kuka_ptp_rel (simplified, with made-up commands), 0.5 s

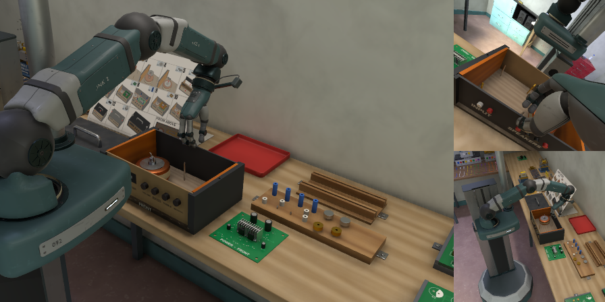R joints -91 65 51 101 -165, 75 538 133, 15 -3 -99, -19 -98 0, 20, tips 15 30 124, 21 64 125, 4 64 125. Torso joints 649. Base. Camera 669 -433 722, -40 78 -48, 88 48 5

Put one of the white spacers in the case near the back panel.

PTP_REL {A1 2.94, A2 -13.71, A3 19.69, A4 -22.20, A5 35.95}
GRIP(20.2)
